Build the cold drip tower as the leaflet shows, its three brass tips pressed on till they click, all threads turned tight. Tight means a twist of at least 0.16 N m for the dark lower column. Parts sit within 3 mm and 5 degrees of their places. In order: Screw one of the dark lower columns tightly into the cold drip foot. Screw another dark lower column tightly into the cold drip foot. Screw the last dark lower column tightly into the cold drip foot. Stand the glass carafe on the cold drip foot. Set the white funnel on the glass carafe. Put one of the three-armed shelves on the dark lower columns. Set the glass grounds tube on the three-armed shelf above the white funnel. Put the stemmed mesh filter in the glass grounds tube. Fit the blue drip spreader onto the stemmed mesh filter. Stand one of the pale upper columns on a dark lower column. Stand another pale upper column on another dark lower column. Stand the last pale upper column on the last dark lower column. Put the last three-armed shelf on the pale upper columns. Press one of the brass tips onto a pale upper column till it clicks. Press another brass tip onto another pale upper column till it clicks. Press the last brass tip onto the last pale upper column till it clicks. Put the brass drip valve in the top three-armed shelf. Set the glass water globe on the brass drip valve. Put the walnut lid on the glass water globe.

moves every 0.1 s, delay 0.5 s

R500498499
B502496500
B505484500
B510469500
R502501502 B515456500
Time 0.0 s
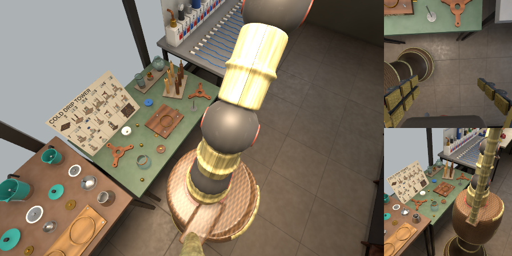C563 R562692401500600500557500582132e533547334 E444563

B518448499
B519444499
B518447499
B515456500
B511470500
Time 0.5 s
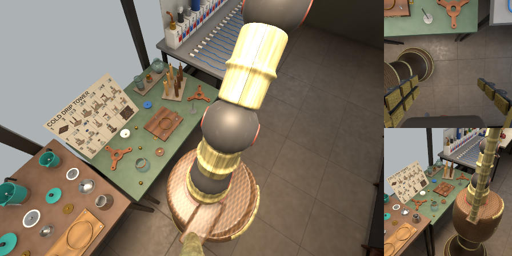C563 R563691403500600501557499582132e534547336 E444563

B505485500
hold
hold
hold
hold
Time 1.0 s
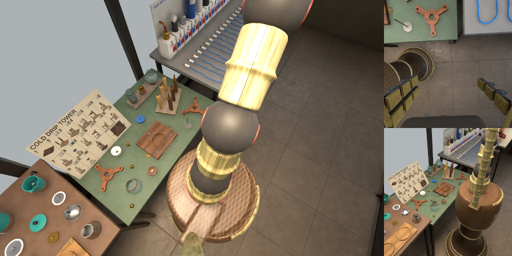C563 R562693400500600500557500582132e532547330 E444563

hold
hold
hold
R500497497
hold
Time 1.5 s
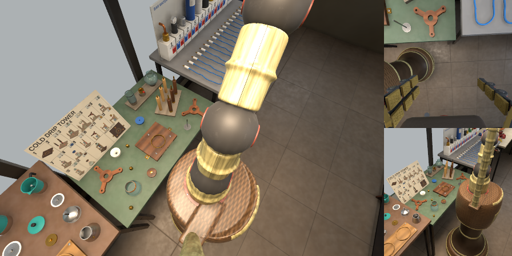C563 R562692401500600501557499582132e533547335 E444563

hold
R500501499
R500506499e501509502
R500515498e501518502
R500523498e501525503
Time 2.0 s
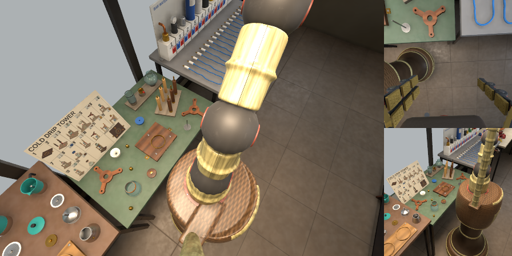C563 R562692401500600500557500582132e533547334 E444563

R500526498e502526504
R500524499e502525503
R500521499e501524502
R501515499e500521499
R501508498e499514498
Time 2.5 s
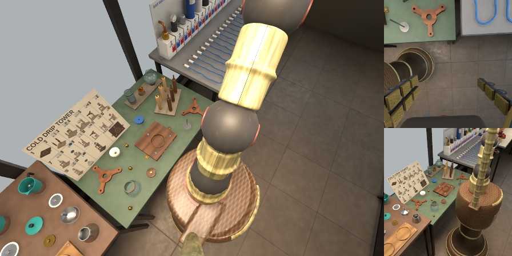C563 R562693401500600500557500582132e533546335 E444563

hold
hold
hold
hold
R500499499
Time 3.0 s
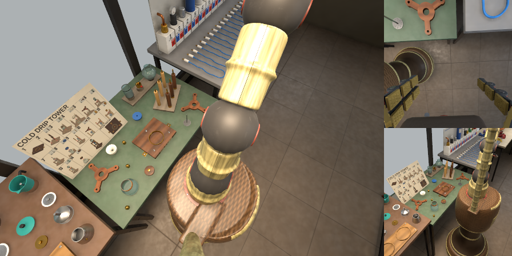C563 R562693401500600500557500582132e534547335 E444563

E506499
E527494
E558486
E590478
E607474
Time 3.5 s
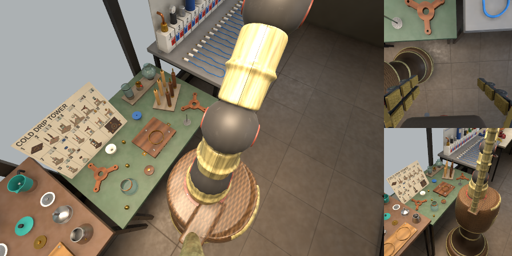C563 R562692401500600500557500582132e533548335 E444563

E604475
E580481
hold
hold
hold
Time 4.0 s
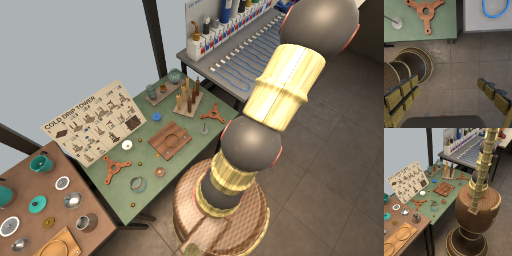C560 R598693381500600500575500567132e555548323 E458559

hold
hold
hold
hold
R490498506500496500460
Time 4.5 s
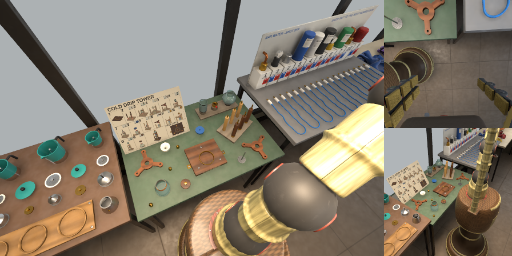C555 R640694338500600500592500539132e580549298 E477555

R480497515500491500460
R469496525500485500460
R463495530500482500500
R459494533500480500500
R458493533501480501500
R458493533501479501460
R459492533501480501460
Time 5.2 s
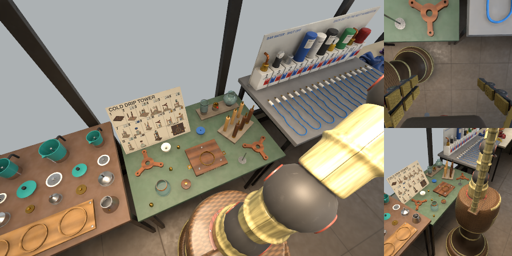C555 R637694341500600500590500543132e578549299 E477555

R459491534501480501460
R459490535501480501460
R459490535501479501460
R458490534501479501460
R458490533500480501500
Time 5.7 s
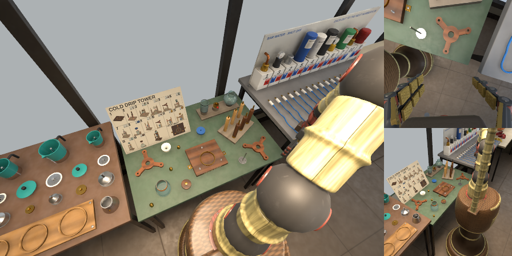C555 R618692357501600499571500571110e568547304 E477555

R459490534501480501500
R459490535501480501500
R459491534501480501500
R459492534501480501500
R460493533500480501500
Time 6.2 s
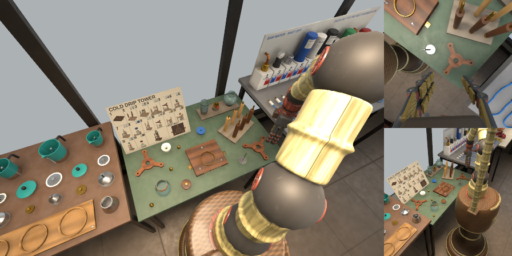C555 R597688375501600500541500591064e559546310 E477555

R465496529500483501500
R473500523501487501500
R485501511501492501500
R494499503
hold
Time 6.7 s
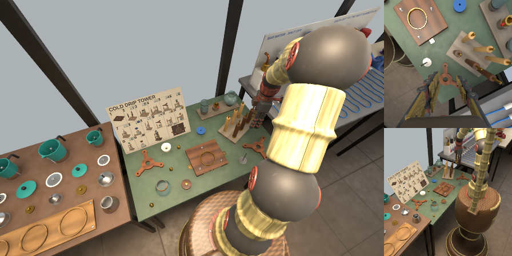C555 R576684393501600500507500600042e551547317 E477555

hold
hold
R500499499
hold
R500498498
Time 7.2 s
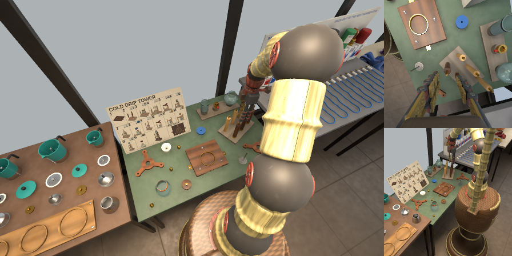C555 R565684403500600499487501599042e547550322 E477555

R500497497
hold
hold
hold
R498510498
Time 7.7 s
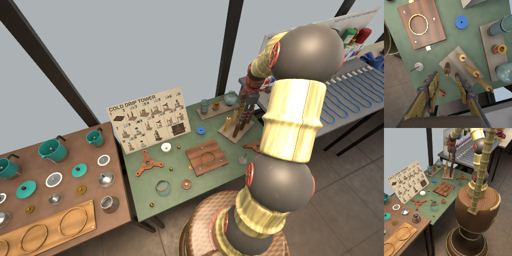C555 R565684403500600500487500599042e547550322 E477555

R498522497501500500500
R498533496
R499535498
R499537498
R499537499
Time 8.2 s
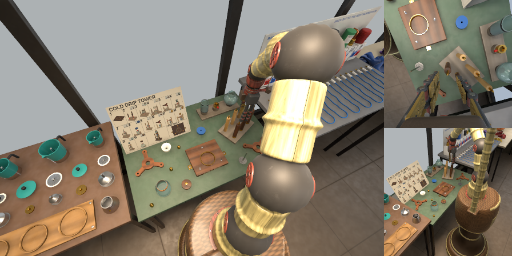C555 R565684403500600500487500599042e547549322 E477555

R500532499
R500525498
R500512498
R499503498
hold
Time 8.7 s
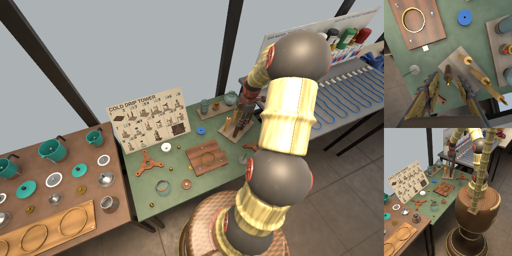C555 R565700402500600500487500599042e549556330 E477555

hold
hold
hold
hold
hold
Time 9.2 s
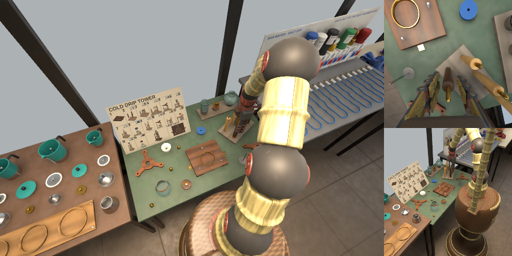C555 R565711402500600501487499599042e550562335 E477555

R499497499
hold
hold
hold
R500499499500500500474
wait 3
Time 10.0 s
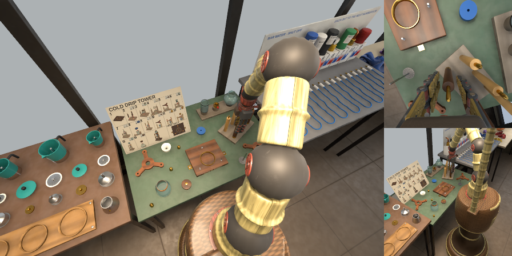C555 R565711402500600501487499599042e550562335 E477555

hold
hold
hold
hold
hold
hold
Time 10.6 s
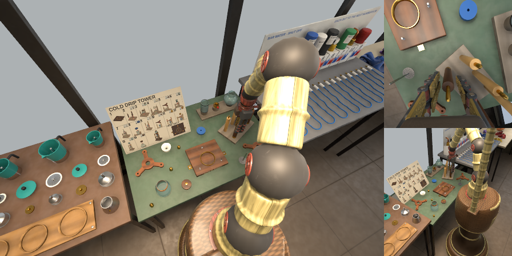C555 R565711402500600501487499599037e550562335 E477555

hold
R499498499500500500490
hold
hold
hold
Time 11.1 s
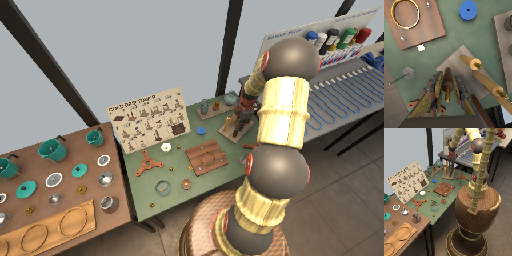C555 R565711402500600501487499599023e550562335 E477555

hold
R500498498
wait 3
R499489499
R497480497500498500500
R486475485500489500500
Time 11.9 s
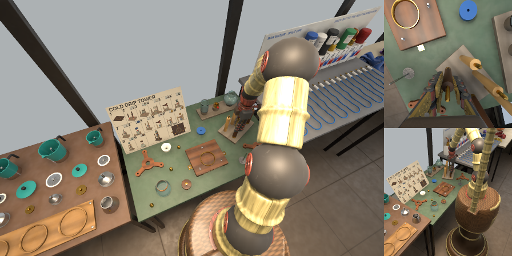C555 R565711402500600500487500599023e550562335 E477555

R472477472500479500500
R462482462500471499500
R458487460500468500500
R458493458499467500500
R458495459499467500500
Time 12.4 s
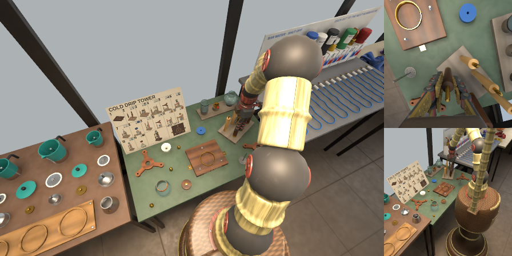C555 R564706401500600501485499599023e549560333 E477555

R458497458498467500500
R458498458499467501500
R458499458499467501500
R458500458499467501500
R458501458498467501500
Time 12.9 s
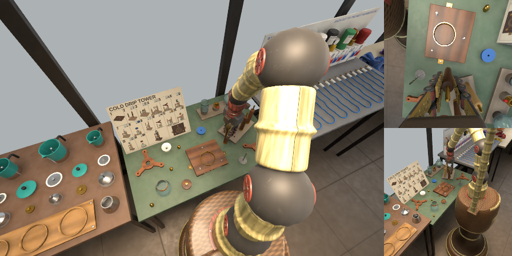C555 R545700383501600501438500578023e540549319 E477555

R459503460498468501500
R465506465499472501500
R473508473499478501500
R485506485499487501500
R495502495
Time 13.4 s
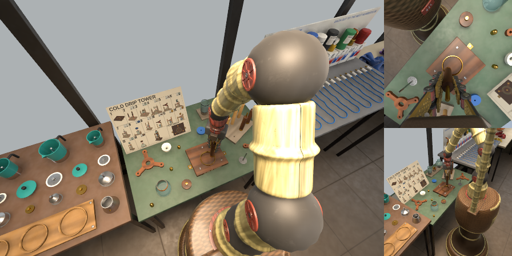C555 R523700363502600500405502531023e531544307 E477555

hold
hold
hold
hold
hold
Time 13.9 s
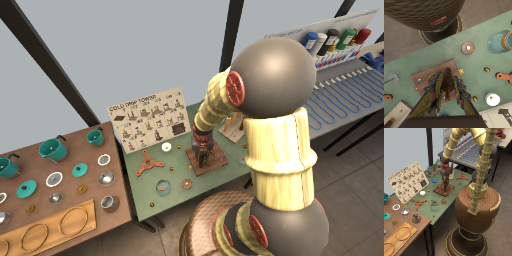C555 R509703350502600500400502493023e524543301 E477555

hold
R502499500
hold
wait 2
R500499499
R499501499500500501500
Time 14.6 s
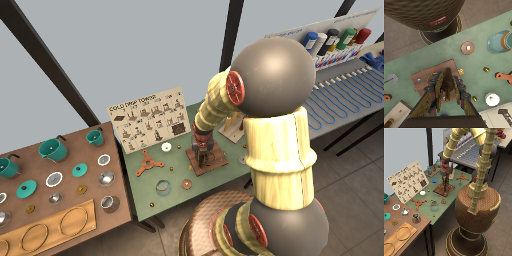C555 R509704350501600499400501494023e524543301 E477555

R499503500
R500504500501500501500
R501504499
R501504498
R501504499
R501504500
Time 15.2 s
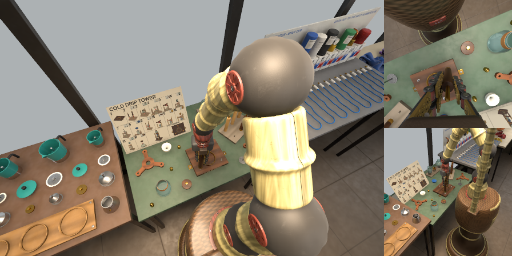C555 R509704350501600499400501494023e524544302 E477555

R501498500
hold
hold
R501499499
hold
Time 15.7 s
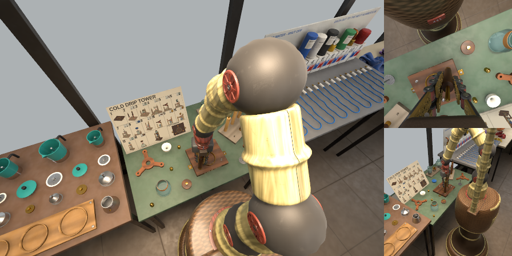C555 R509707350500600500400500494023e523545304 E477555

hold
hold
R501500500
R501502500
R501504499
R501507499
R501498499
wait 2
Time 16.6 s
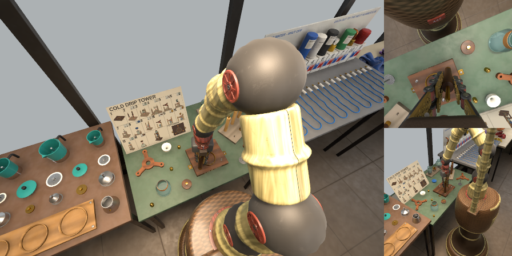C555 R509707350500600500400500494023e523545304 E477555

hold
R501498499
hold
R501497499
R501494499
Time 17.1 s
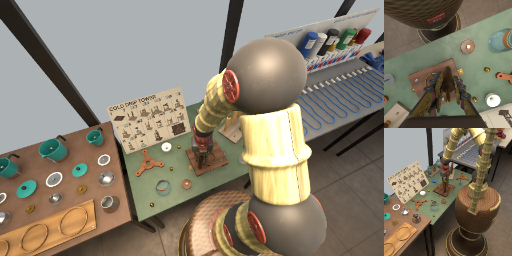C555 R509707350500600500400500494023e523545304 E477555

R501492499
hold
hold
hold
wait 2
R501500499501500500500
